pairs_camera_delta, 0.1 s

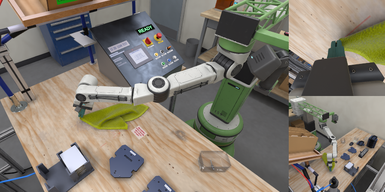R -349 100 954, -38 70 61, 92 24 30, 2. Camera 1701, 1 -72 -70

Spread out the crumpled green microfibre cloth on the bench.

position x=-5 y=+3 z=+3 rotation rx=-0.2 ry=-0.3 rz=+0.3 grip=+26
